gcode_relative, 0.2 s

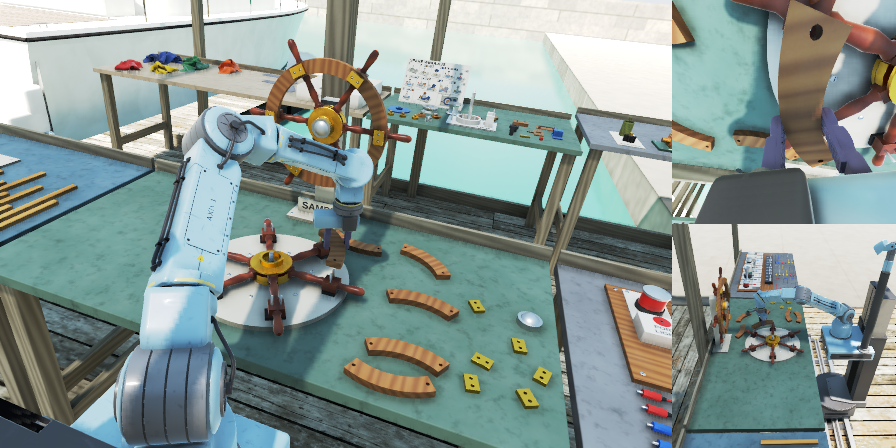R 648 -29 90, 0 0 -100, -49 87 0, 35. Base. Camera -251 -288 651, 84 26 -48, 34 -94 8

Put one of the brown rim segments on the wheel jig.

G91 G1 X-1.8 Y0.1 Z-4.6 A0.0 B0.0 C0.2 S0.3
